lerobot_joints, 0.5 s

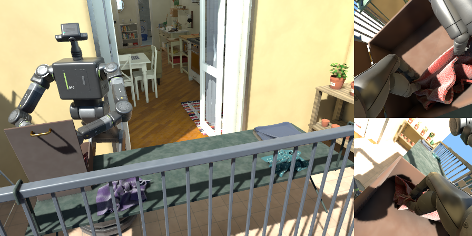R joints 44 21 -68 83 96 -61 -71, 351 48 820, -9 24 -97, -35 90 26, 5, tips 13 31 125, 19 50 126, 5 50 127, -13 48 122, -28 49 110. L joints 57 24 -70 71 69 -68 -28, 505 107 818, -12 29 -95, -34 89 31, 4, tips 16 -30 125, 23 -49 125, 6 -50 126, -13 -48 122, -27 -49 109. Torso joints 358. Base. Camera 1549 758 1623, -90 -8 -42, -7 100 -4
{"right_j1.pos": 44.1, "right_j2.pos": 21.4, "right_j3.pos": -68.5, "right_j4.pos": 83.0, "right_j5.pos": 96.1, "right_j6.pos": -61.3, "right_j7.pos": -71.1, "right_grip.pos": 5, "right_thumb_x.pos": 13.4, "right_thumb_y.pos": 30.5, "right_thumb_z.pos": 124.9, "right_index_x.pos": 19.2, "right_index_y.pos": 50.4, "right_index_z.pos": 125.5, "right_middle_x.pos": 5.0, "right_middle_y.pos": 50.4, "right_middle_z.pos": 127.3, "right_ring_x.pos": -13.1, "right_ring_y.pos": 48.1, "right_ring_z.pos": 122.0, "right_little_x.pos": -27.9, "right_little_y.pos": 48.8, "right_little_z.pos": 109.7, "left_j1.pos": 57.3, "left_j2.pos": 24.0, "left_j3.pos": -70.4, "left_j4.pos": 70.5, "left_j5.pos": 69.2, "left_j6.pos": -67.8, "left_j7.pos": -28.2, "left_grip.pos": 4, "left_thumb_x.pos": 16.2, "left_thumb_y.pos": -30.3, "left_thumb_z.pos": 125.4, "left_index_x.pos": 22.7, "left_index_y.pos": -49.1, "left_index_z.pos": 125.3, "left_middle_x.pos": 5.6, "left_middle_y.pos": -49.6, "left_middle_z.pos": 126.4, "left_ring_x.pos": -12.6, "left_ring_y.pos": -47.6, "left_ring_z.pos": 121.7, "left_little_x.pos": -27.3, "left_little_y.pos": -48.7, "left_little_z.pos": 109.5, "t1.pos": 357.5, "forward.pos": 0.0, "left.pos": 0.0, "turn_left.pos": 0.0}

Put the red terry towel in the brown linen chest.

{"right_j1.pos": 43.4, "right_j2.pos": 22.0, "right_j3.pos": -67.9, "right_j4.pos": 81.5, "right_j5.pos": 96.9, "right_j6.pos": -61.7, "right_j7.pos": -73.7, "right_grip.pos": 0, "right_thumb_x.pos": 18.2, "right_thumb_y.pos": 60.0, "right_thumb_z.pos": 113.5, "right_index_x.pos": 18.8, "right_index_y.pos": 33.6, "right_index_z.pos": 117.9, "right_middle_x.pos": 5.0, "right_middle_y.pos": 39.1, "right_middle_z.pos": 121.4, "right_ring_x.pos": -12.7, "right_ring_y.pos": 46.7, "right_ring_z.pos": 121.3, "right_little_x.pos": -27.8, "right_little_y.pos": 48.8, "right_little_z.pos": 109.7, "left_j1.pos": 57.4, "left_j2.pos": 21.5, "left_j3.pos": -70.8, "left_j4.pos": 67.3, "left_j5.pos": 68.7, "left_j6.pos": -67.3, "left_j7.pos": -28.7, "left_grip.pos": 0, "left_thumb_x.pos": 18.6, "left_thumb_y.pos": -62.4, "left_thumb_z.pos": 113.2, "left_index_x.pos": 19.0, "left_index_y.pos": -33.6, "left_index_z.pos": 118.6, "left_middle_x.pos": 4.5, "left_middle_y.pos": -40.8, "left_middle_z.pos": 121.2, "left_ring_x.pos": -12.5, "left_ring_y.pos": -47.0, "left_ring_z.pos": 121.4, "left_little_x.pos": -28.0, "left_little_y.pos": -49.4, "left_little_z.pos": 109.4, "t1.pos": 357.5, "forward.pos": 0.0, "left.pos": 0.0, "turn_left.pos": 0.0}
